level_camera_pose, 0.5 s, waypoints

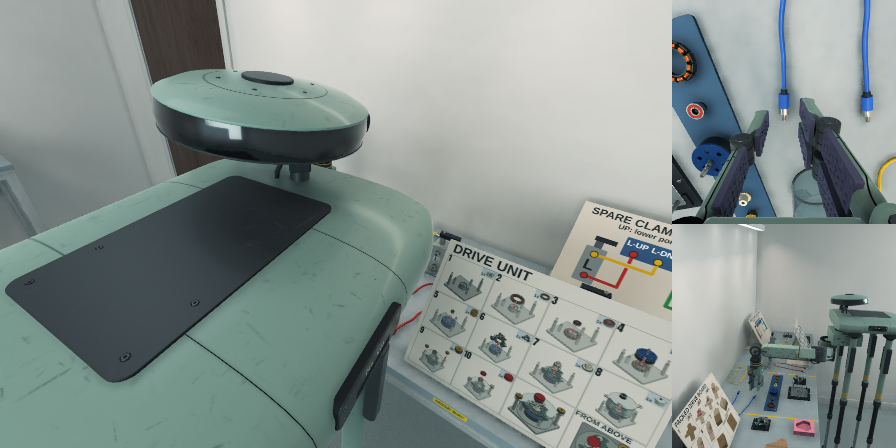R -37 608 1059, -1 100 0, 78 0 63, 30. Base. Camera 681, 1 55 84, 100 -2 0
R491652515499600500578500563030 B500500500

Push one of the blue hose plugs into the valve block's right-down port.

R490665517500600500578500563030
